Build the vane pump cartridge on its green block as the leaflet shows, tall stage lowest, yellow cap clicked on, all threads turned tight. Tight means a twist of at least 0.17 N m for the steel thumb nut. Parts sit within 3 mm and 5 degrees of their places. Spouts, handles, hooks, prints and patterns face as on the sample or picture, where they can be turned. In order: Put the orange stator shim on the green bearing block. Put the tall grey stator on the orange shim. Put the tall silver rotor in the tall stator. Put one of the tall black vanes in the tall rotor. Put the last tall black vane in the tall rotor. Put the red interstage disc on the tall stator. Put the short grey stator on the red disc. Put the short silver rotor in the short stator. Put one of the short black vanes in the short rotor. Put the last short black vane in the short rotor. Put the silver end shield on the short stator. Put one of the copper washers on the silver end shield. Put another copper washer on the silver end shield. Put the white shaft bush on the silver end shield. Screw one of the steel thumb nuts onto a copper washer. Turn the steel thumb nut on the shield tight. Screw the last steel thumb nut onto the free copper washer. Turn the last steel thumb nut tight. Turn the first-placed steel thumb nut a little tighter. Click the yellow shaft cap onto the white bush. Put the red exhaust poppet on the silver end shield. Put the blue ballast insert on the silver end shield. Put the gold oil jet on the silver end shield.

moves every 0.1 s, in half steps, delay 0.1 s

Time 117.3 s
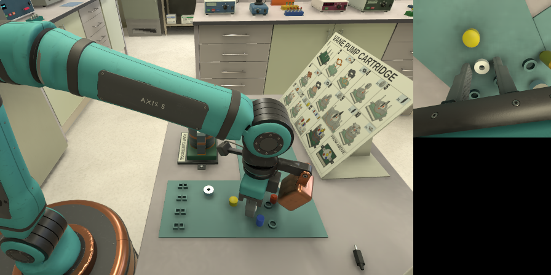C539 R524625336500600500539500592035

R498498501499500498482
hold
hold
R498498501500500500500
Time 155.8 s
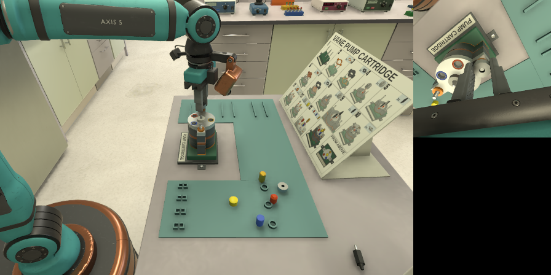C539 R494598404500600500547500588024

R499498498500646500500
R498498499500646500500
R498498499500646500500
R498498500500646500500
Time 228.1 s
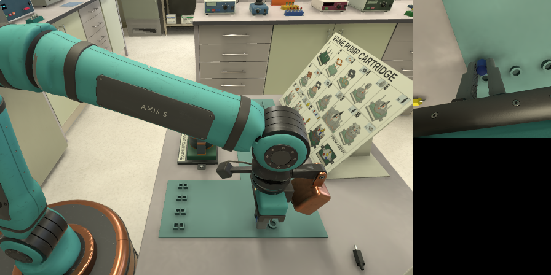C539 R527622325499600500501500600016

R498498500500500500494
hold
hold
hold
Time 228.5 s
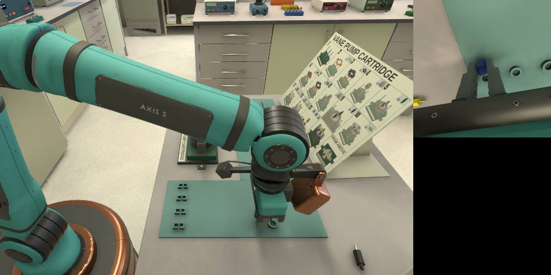C539 R527622325500600500501500600015

R498478502
R496454506
R486430522500494500500
R472418542500486498500
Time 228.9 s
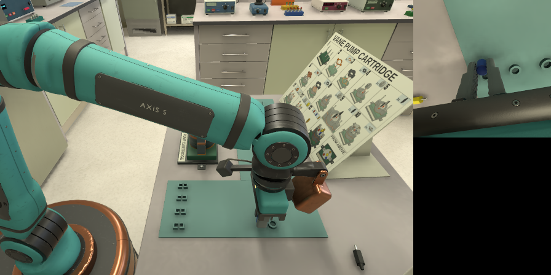C539 R527620325499600500501500600015

R454420570500478500500
R440426593500472500500
R432432611500466500500
R429436616500464500500
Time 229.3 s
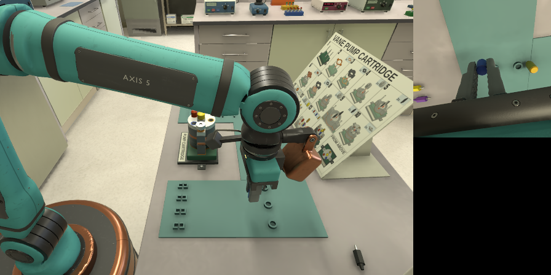C539 R521607335500600500491500600015

R427436617502464500500
R426436616502464500500
R425436617502464500500
R424436617502464501500
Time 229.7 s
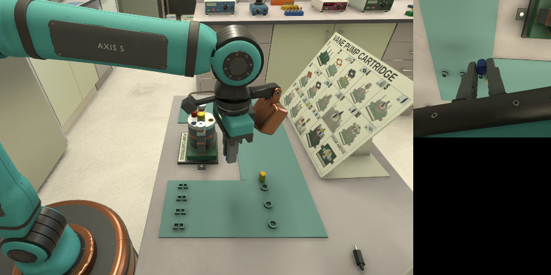C539 R509597353500600499471501596015

R424440619502464501500
R426448618502464501500
R430470613502466501500
R436498599502470501500
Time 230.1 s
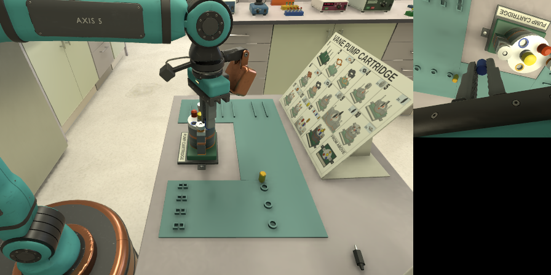C539 R498588373500600500452501588015

R454526570502480501500
R473544540
R488538516
R496522505500498500500
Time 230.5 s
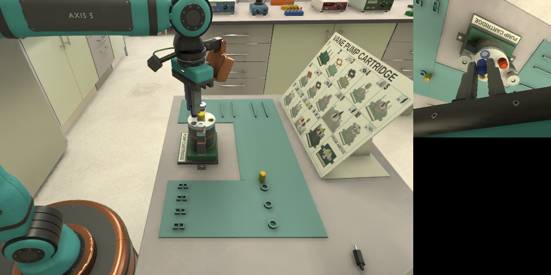C539 R489590386500600500440500580015

hold
hold
hold
R498506499
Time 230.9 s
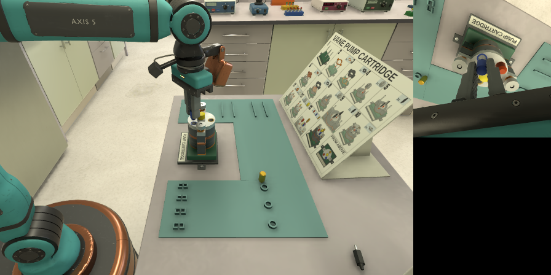C539 R489593387500600500440500580015

R498512499
R500518500
R499518502
R499518502
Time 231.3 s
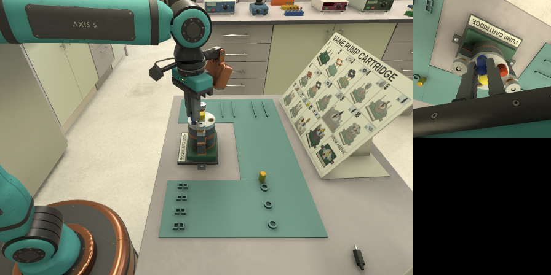C539 R489595387500600500440500580015

R497520500
R498522499
R498526499
R498526499
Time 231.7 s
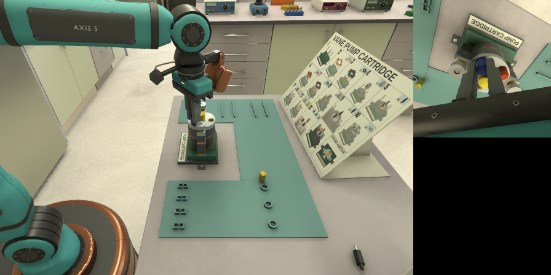C539 R489597387500600500440500580015

hold
hold
hold
hold
R497508500
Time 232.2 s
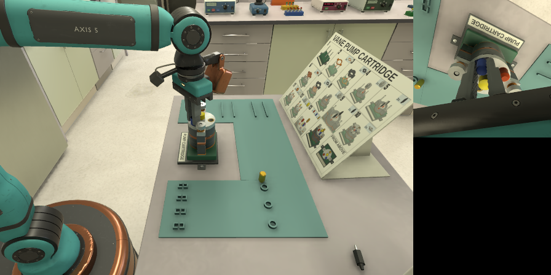C539 R489598387500600500440500580015

R497500500500500500510
R497498500500500500508
hold
R498494499
R498492499
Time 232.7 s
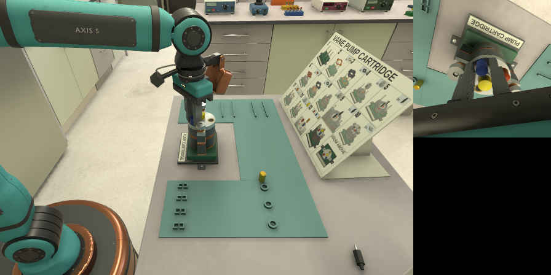C539 R489598387500600500440500580023

R498476499
R502456497500500500507
R524444481500506500500
R555446461500514500500
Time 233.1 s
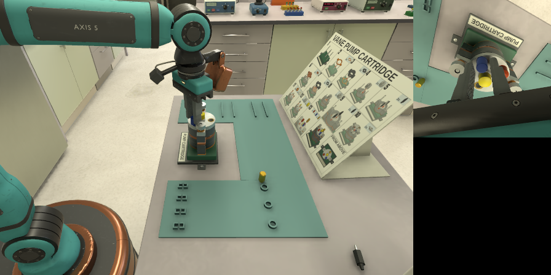C539 R489596387500600500440500580030

R585468439500520500500
R603504428500526500500
R610532422500528500500
R612548421498530499500
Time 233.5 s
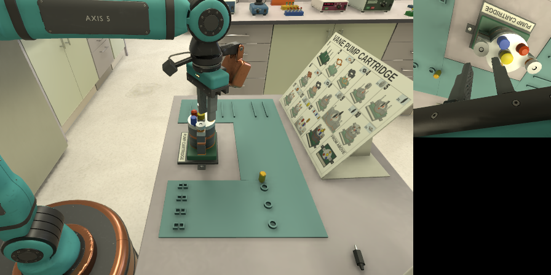C539 R501590379499600500447499585030

R610558422498530499500
R609562423498528499500
R606566425500528500500
R598568430501526498500
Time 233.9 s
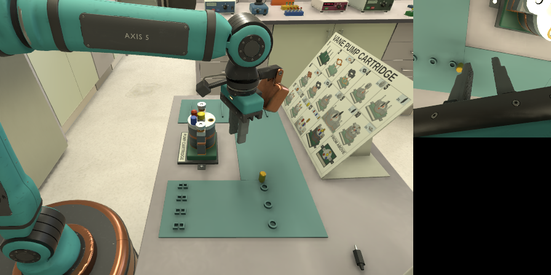C539 R519599367499600500462500593030

R572566447499520497500
R542560467499512497500
R519540485
hold
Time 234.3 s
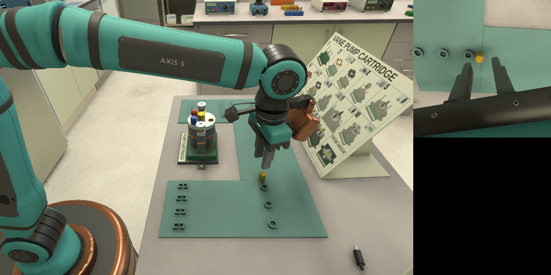C539 R532610357500600500474499597030

hold
hold
hold
R498516501
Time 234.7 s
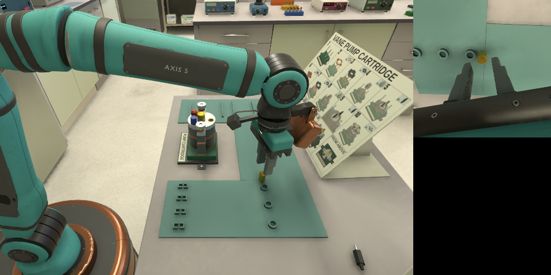C539 R534613357500600500475500597030

R498534501
R498546499
R498544499
R498532499
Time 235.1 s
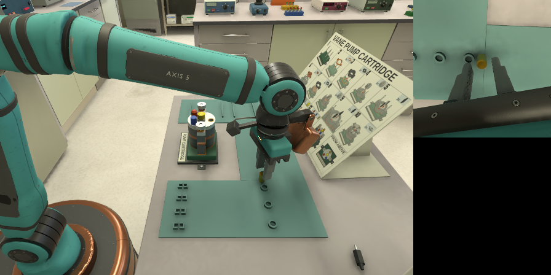C539 R534618357500600500475500597030

hold
hold
R498500499
R498498499500500500481
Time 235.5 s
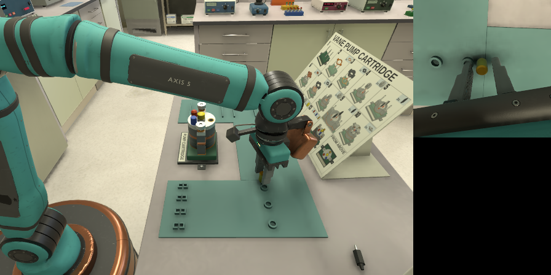C539 R534621357500600500475500597030

hold
R498498499
R498498499500500500494
hold
R498498499500500500494
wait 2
R498478499
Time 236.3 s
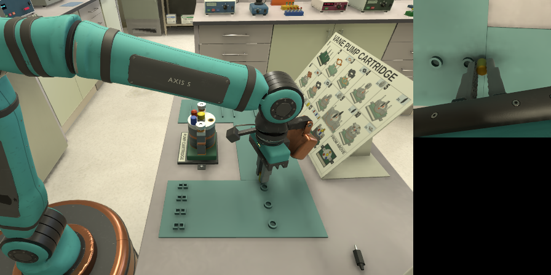C539 R533622357500600500475500597015

R495456503
R484430514
R469416531
R447412552
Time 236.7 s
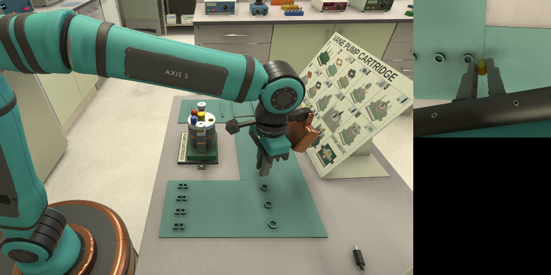C539 R532615358500600500475500597015

R429414572
R416418585
R411420588
R410422590
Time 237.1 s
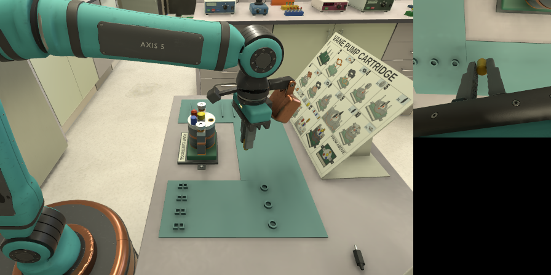C539 R521601369500600500475500597015

R410424590
R411436588
R417452581
R437488560
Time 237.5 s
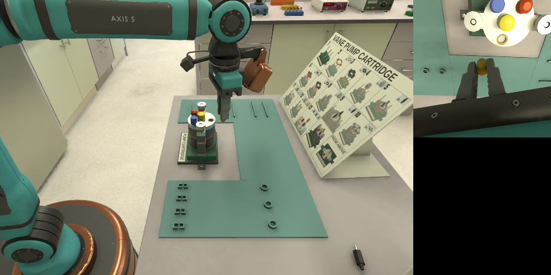C539 R507590384500600500475501597015

R462520535
R484528514
R495518505
hold
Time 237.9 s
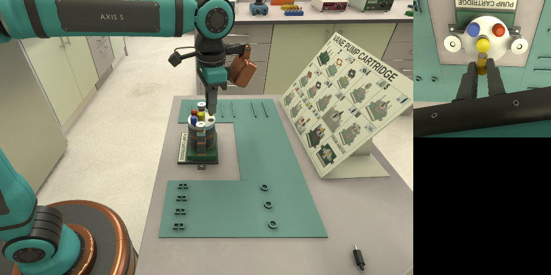C539 R501592390500600500475500597015

hold
hold
R498506499
R498512499
R498518499
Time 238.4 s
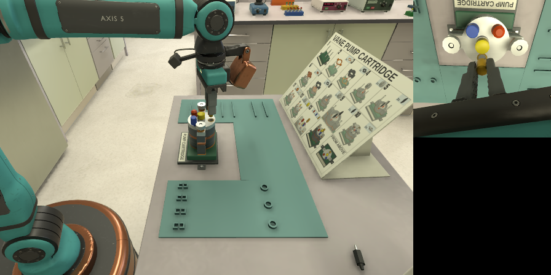C539 R501592390500600500475500597015

R500518500
R500520500
R498520499
R498522499
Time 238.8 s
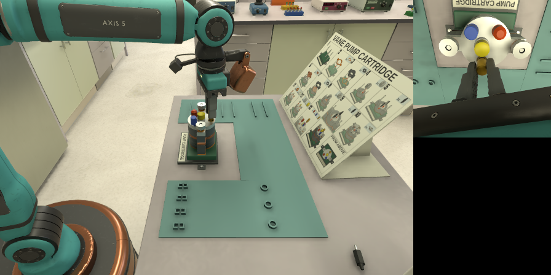C539 R501596391500600500475500597015

R498520499
R498516499
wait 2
R498508499
R498500499500500500510
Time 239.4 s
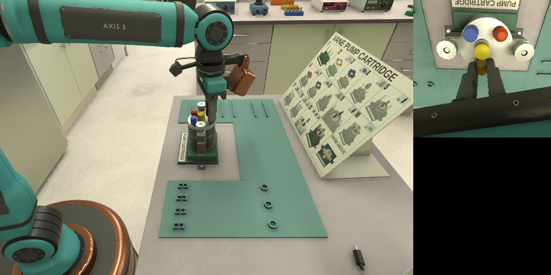C539 R501597390500600500475500597015

R498500499500500500508
R498498499
hold
R498490499
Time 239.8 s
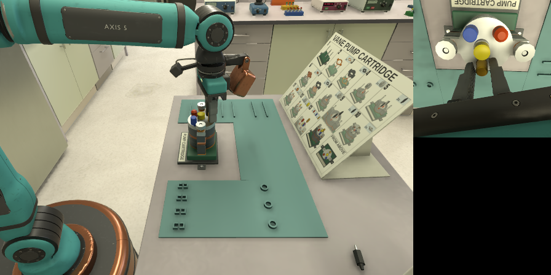C539 R501598391500600500475500597023

R498478499
R496458499
R488426499
R476400498500500500540
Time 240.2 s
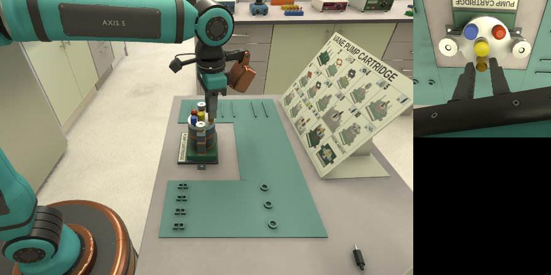C539 R501594391500600500475500597023

R455388498500500500540
R438392500500500500540
R436410500500502500523
R447432498
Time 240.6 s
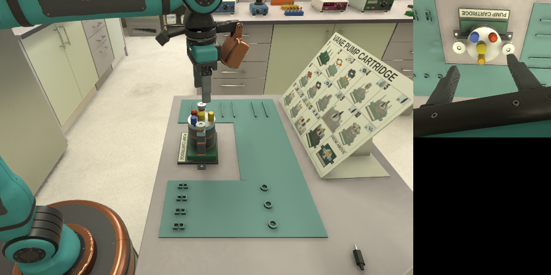C539 R494577391500600500475500597080

R468460498500500500500
hold
R492492500
hold
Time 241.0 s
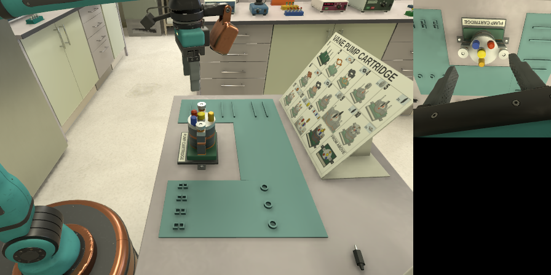C539 R489570390500600500475500597080

hold
hold
hold
hold
